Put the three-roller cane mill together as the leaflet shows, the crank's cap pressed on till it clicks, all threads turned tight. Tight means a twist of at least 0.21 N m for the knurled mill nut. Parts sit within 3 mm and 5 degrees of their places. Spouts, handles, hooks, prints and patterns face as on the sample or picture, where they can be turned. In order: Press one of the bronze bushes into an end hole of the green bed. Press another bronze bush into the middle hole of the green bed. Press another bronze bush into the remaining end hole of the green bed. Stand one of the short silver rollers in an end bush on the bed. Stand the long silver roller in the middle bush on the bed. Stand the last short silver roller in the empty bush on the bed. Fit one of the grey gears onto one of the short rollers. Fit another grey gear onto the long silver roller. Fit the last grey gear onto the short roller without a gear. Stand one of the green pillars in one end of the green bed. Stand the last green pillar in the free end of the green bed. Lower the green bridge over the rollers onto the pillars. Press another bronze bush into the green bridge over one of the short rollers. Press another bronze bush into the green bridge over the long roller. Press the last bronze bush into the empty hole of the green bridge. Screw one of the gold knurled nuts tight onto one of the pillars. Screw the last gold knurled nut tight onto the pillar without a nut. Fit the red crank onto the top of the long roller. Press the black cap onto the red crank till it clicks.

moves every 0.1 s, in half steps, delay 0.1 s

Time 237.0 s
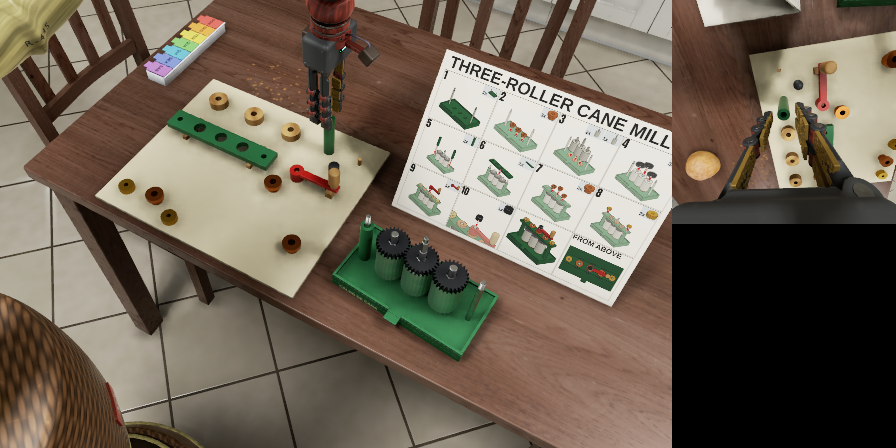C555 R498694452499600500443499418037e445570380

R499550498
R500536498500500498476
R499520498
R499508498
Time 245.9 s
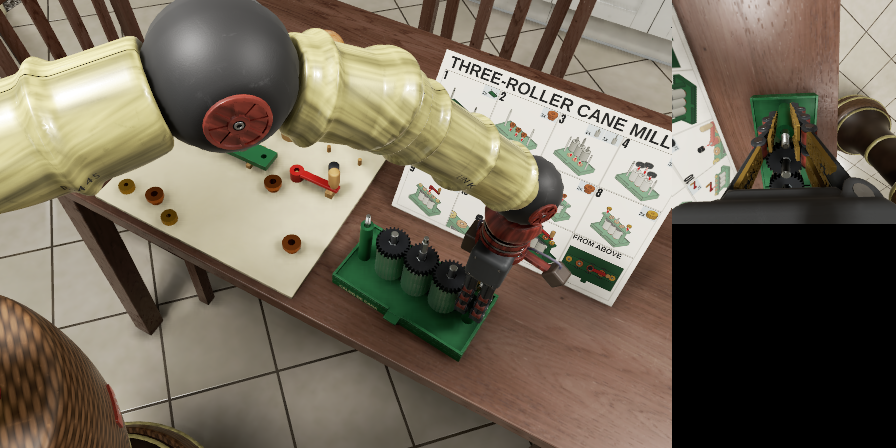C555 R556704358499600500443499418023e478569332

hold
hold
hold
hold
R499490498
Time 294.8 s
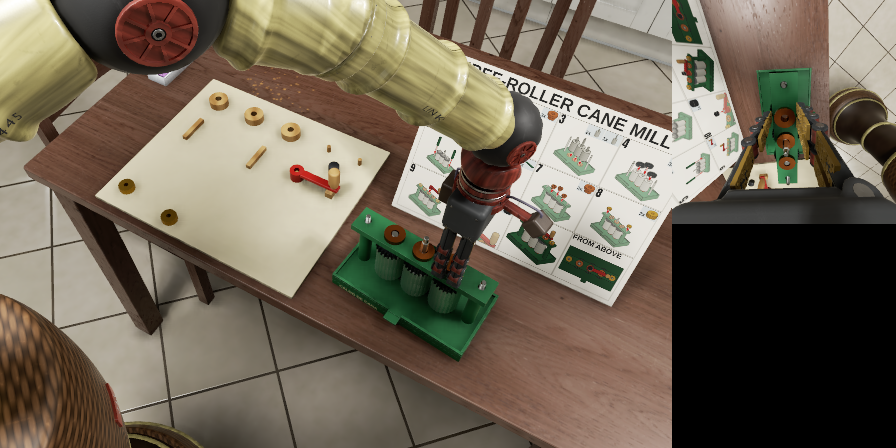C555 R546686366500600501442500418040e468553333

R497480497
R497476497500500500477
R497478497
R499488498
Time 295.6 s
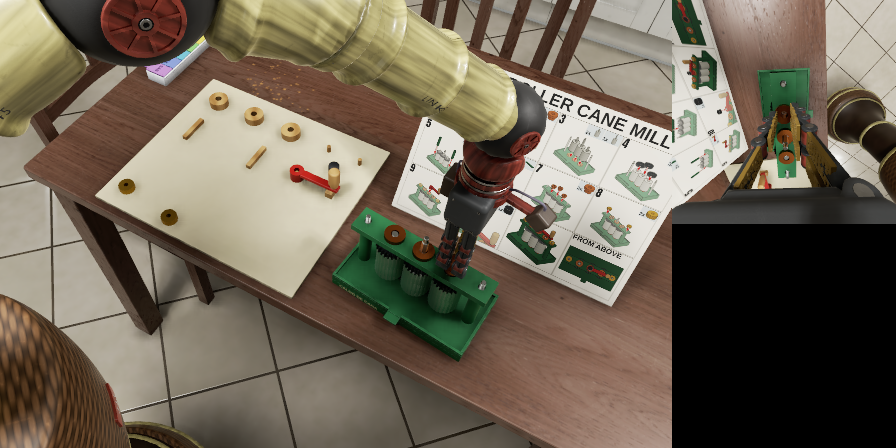C555 R546682365499600501442500418017e467551332

R497508497
R499516498
R499518498
R499522498
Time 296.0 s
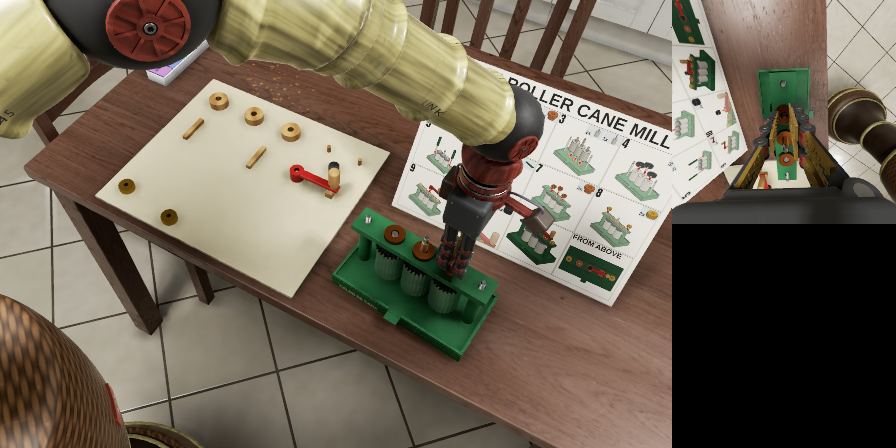C555 R546684365500600501442500418017e467551333

R499526498
R499530498
R499528498
R499526498
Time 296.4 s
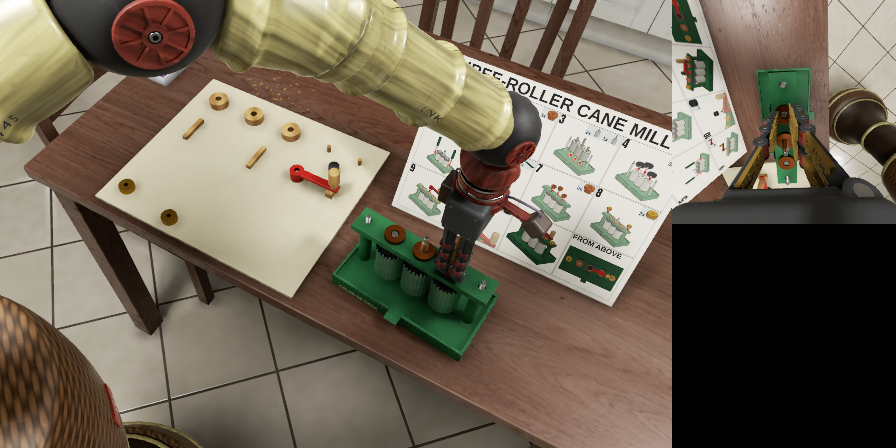C555 R546686365500600501442500418017e468553333

R499528498
hold
R499528498500500498500
hold
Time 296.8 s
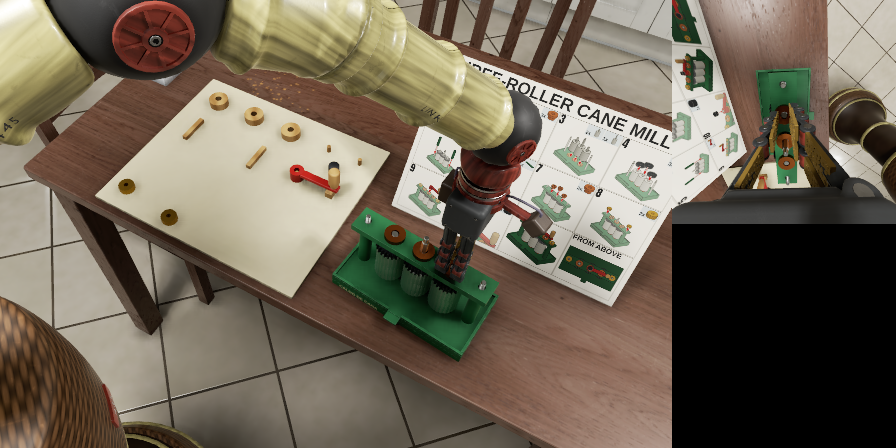C555 R546686366499600500442500418017e469554334

hold
R499520498
R499512498
R499506498
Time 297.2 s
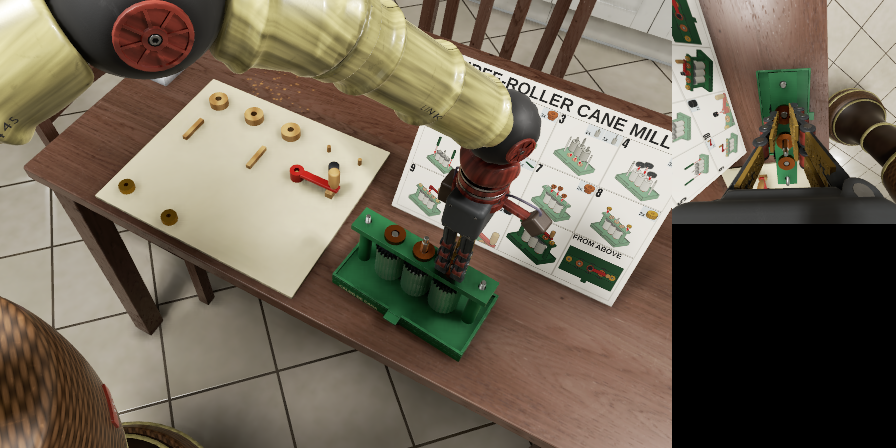C555 R546686366500600499442499418017e469554334

R497498497
R497492497
R497482497
R492456498500498498500
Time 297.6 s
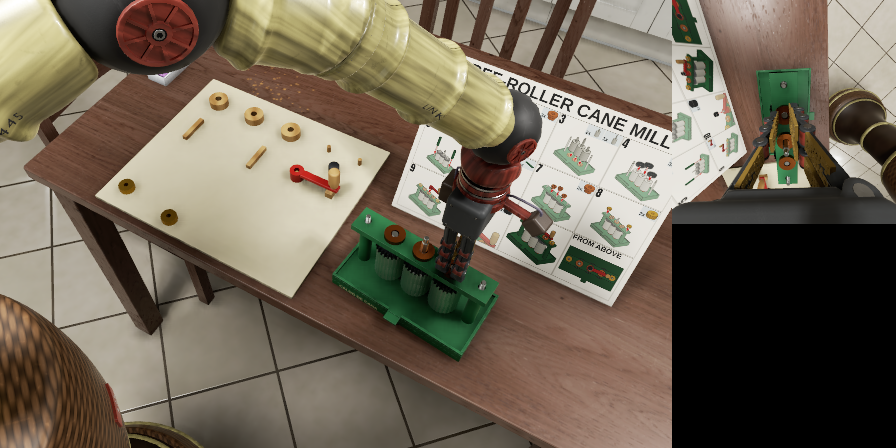C555 R546686366500600500442500418017e468553333

R483434502500496500500
R463426509500492500500
R440434518500488500500
R419452527500482500500
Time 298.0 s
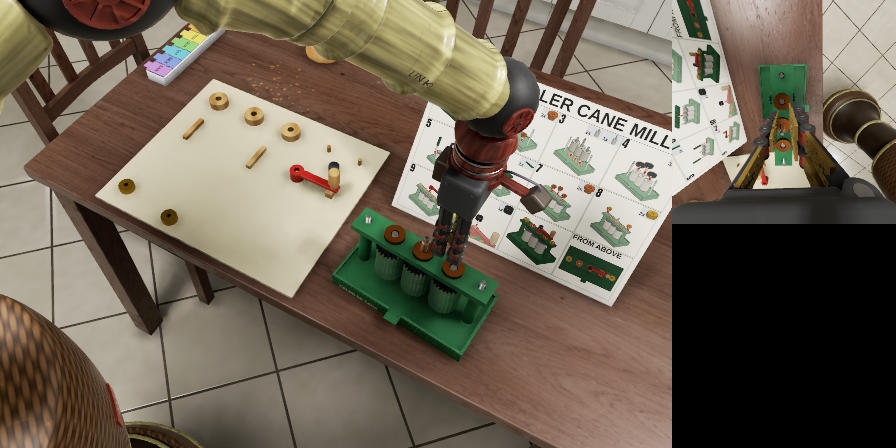C555 R543675366500600500444500417017e463545332

R401472535500478502500
R392494537500476502500
R391504539500476500529
R390516537501476502500
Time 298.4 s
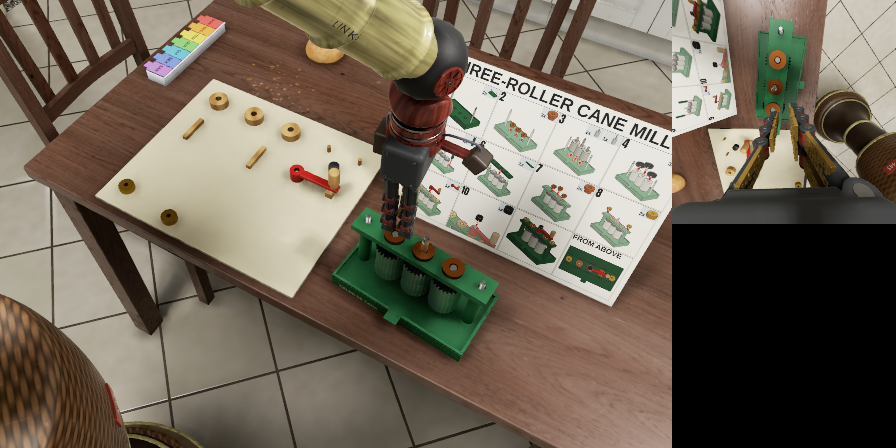C555 R525669373501600500457500410017e450535334

R390520535501476502500
R393526533500476502500
R394528536500478502500
R394532536501478502500
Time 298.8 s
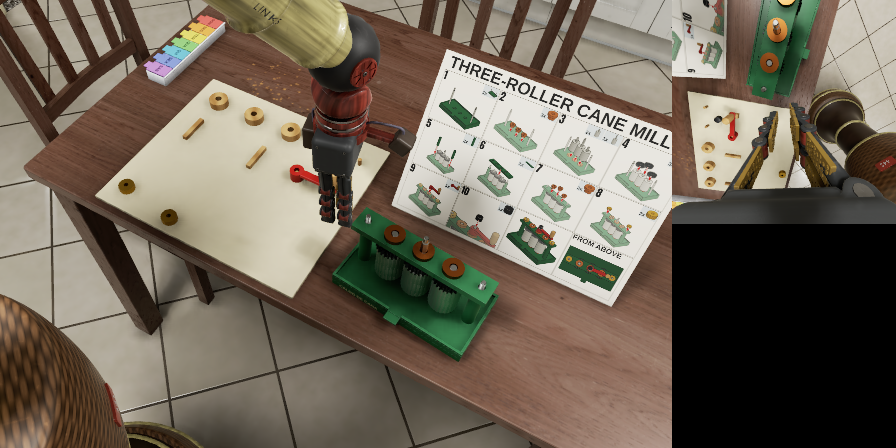C555 R500674382501600500474500403022e440531337

R394534536501478502500
R397536534502476500500
R397538534500476500500
R397538534500478502500
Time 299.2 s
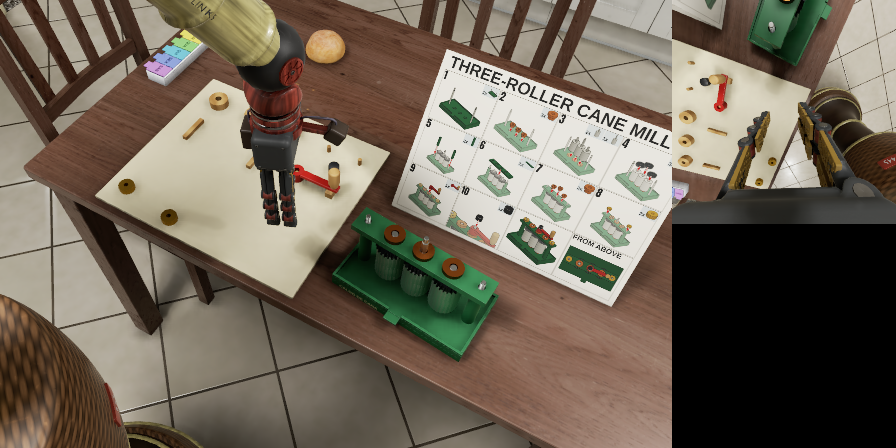C555 R479682389500600500490500400046e432530343

R397538534501478502500
R397540534501478502500
R397540534502476500500
R397542534502478500500
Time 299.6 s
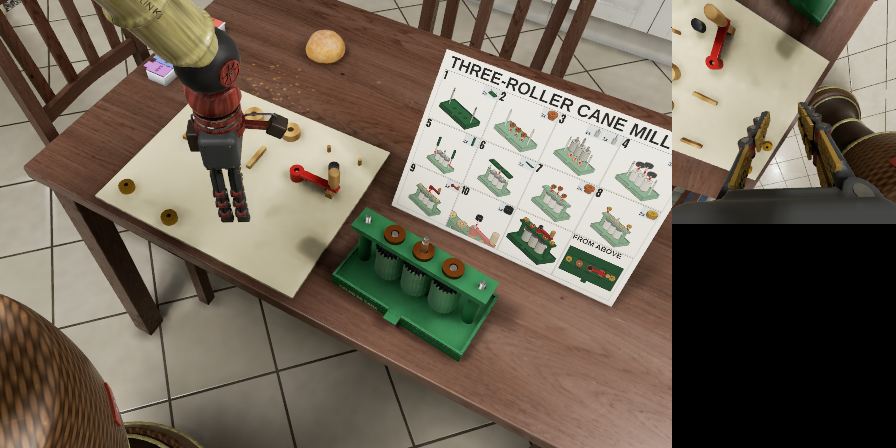C555 R461689396500600499504499400046e425532350

R399542533501478502500
R404544532501478502500
R410542529501480502500
R424538524501484502500
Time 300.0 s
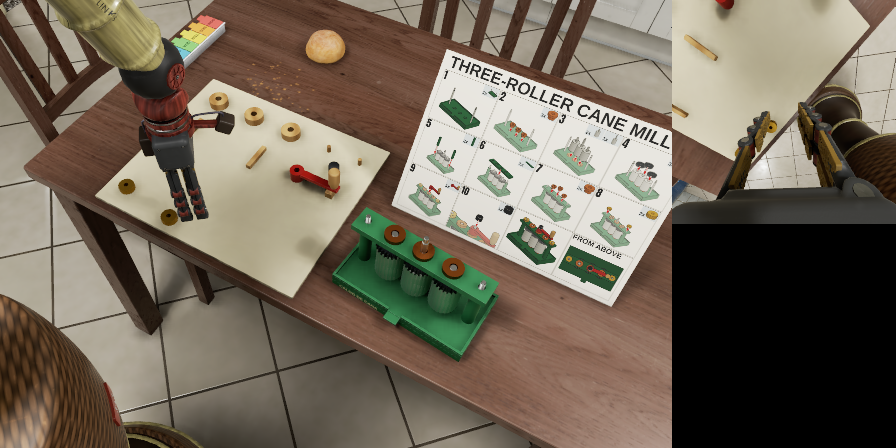C555 R439700404500600499521499402046e417537359

R440534518501488502500
R459526515502490500500
R471522509
R482518506502496500500
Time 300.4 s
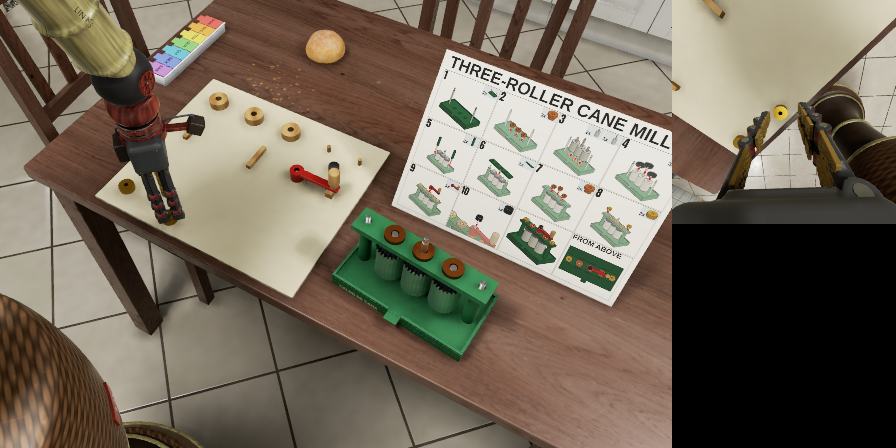C555 R428707408500600499529499404046e412542366

R489514501
R494510499
hold
hold
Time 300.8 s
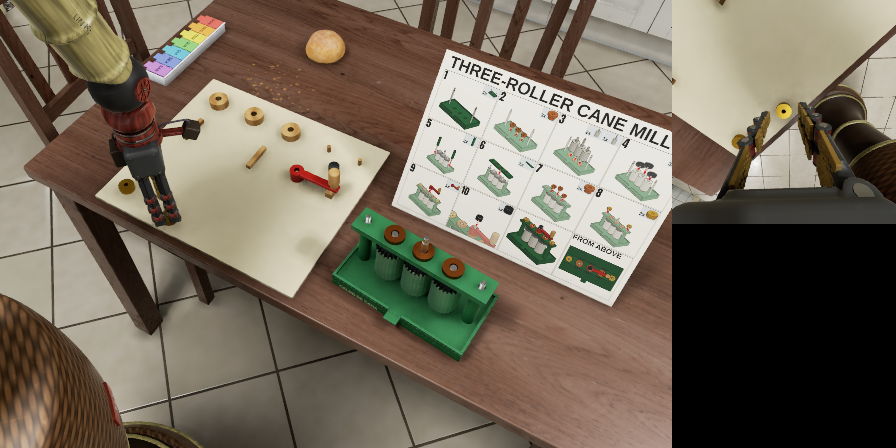C555 R425710408500600500531500405046e411544369

R500496500
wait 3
R499502498
R499510498
R499524498
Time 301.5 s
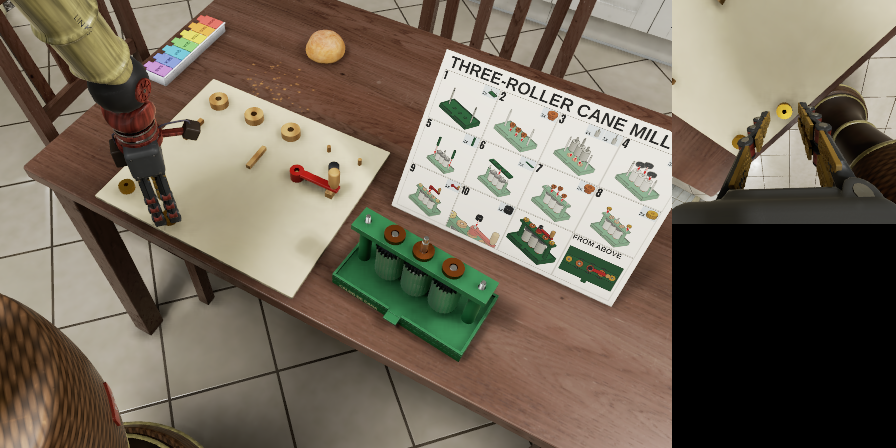C555 R425710409500600500531500405046e411545369

R500530498500500500472
R501526496
R501512496
R499502498
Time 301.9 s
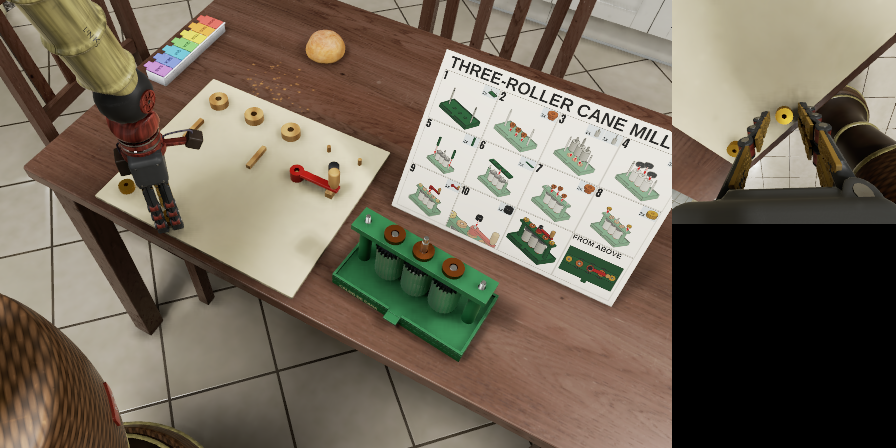C555 R426715409500600500531500405046e412549372

hold
hold
hold
R500496498
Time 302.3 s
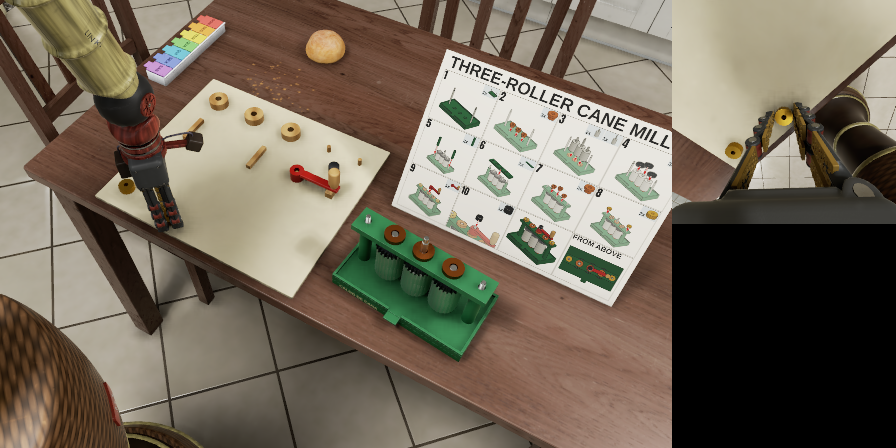C555 R425717409500600500531500405029e412550373

hold
hold
hold
R499490498
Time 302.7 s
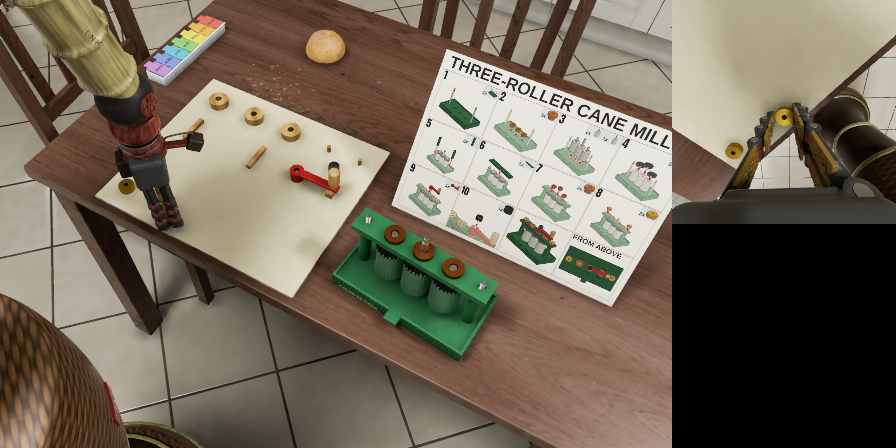C555 R426717409500600500531500405028e412550372

R501480496
R514458495
R531438491
R558426483
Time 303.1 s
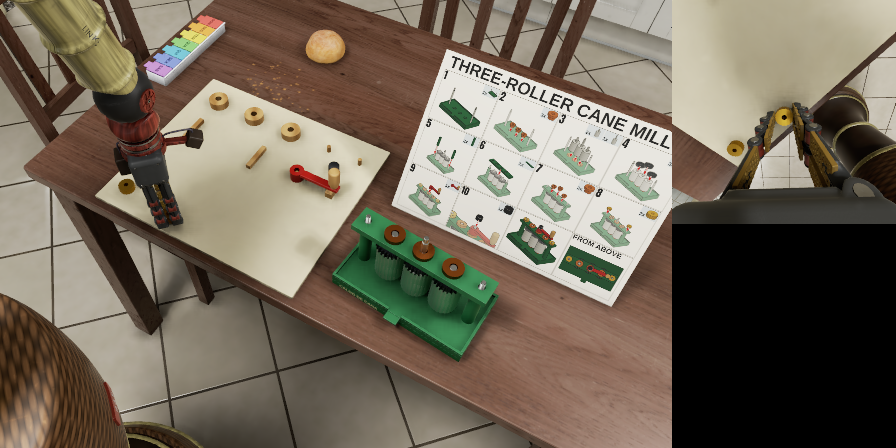C555 R426713408500600500531500405028e412547370

R582426477
R599432475
R606440473
R608446473
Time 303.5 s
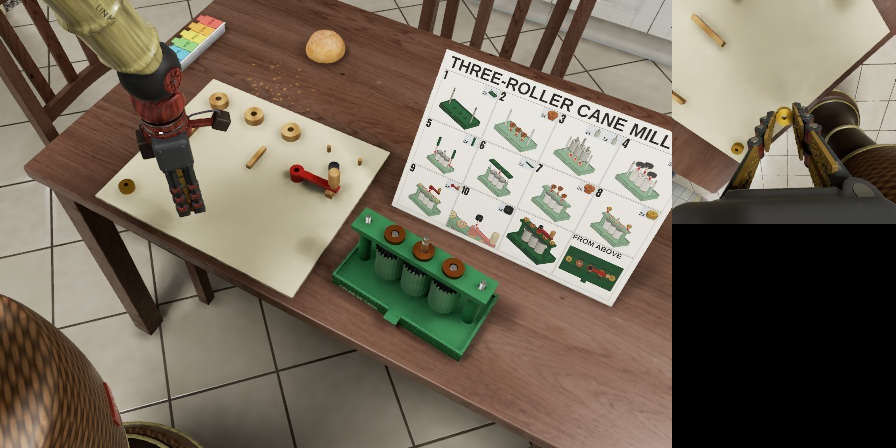C555 R441699405499600500531501405028e418538360

R608452471
R610454472
R612458470
R612460470
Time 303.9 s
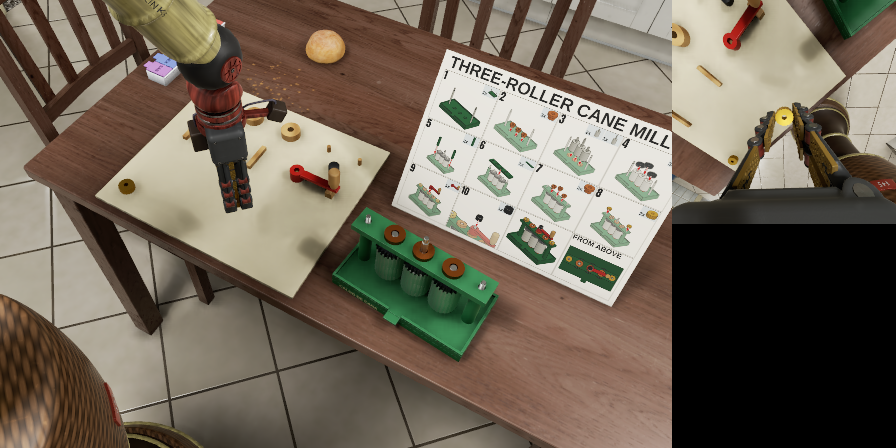C555 R460691400499600500531501405028e427534352

R612460470
R614460472
R614464472
R608470471
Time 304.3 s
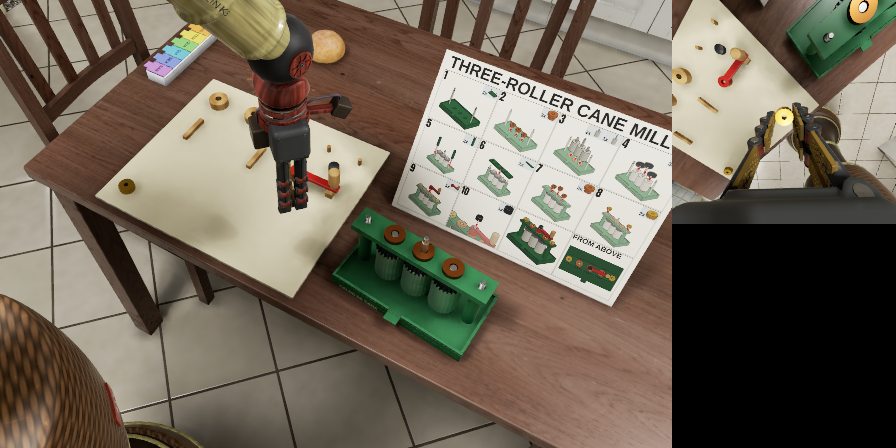C555 R486682394499600500531501405028e435534346

R601474473
R584482477
R564490481
R545498486
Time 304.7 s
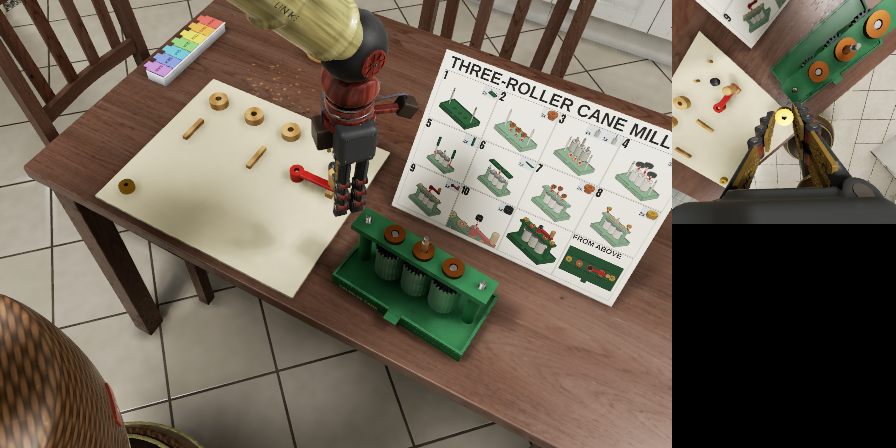C555 R506678389499600500530500405028e444537343

R531500489
R518506494
R509508496
R505506497
